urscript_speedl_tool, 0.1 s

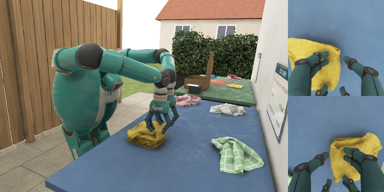R 78 375 822, -1 100 8, -89 -4 45, 36, tips 0 -27 145, 12 26 146, -12 26 147. L 128 378 919, 3 100 1, 89 -2 -45, 36, tips 0 27 145, 12 -26 146, -12 -26 146. Base. Camera 1290, 1 26 97, 100 -4 0

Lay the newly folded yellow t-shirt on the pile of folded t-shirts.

speedl(in_tool([0.007, 0.017, -0.071, 0.00, 0.00, 0.00]), a=5) # right
rq_move(180) # right
set_thumb([0.000, 0.000, 0.000]) # right
set_index([0.000, 0.000, 0.000]) # right
set_middle([0.000, 0.000, 0.000]) # right
speedl(in_tool([0.013, -0.010, -0.077, 0.00, 0.00, 0.00]), a=5) # left
rq_move(182) # left
set_thumb([0.000, 0.000, 0.000]) # left
set_index([0.000, 0.000, 0.000]) # left
set_middle([0.000, 0.000, 0.000]) # left
set_base([0.000, 0.000, 0.00])
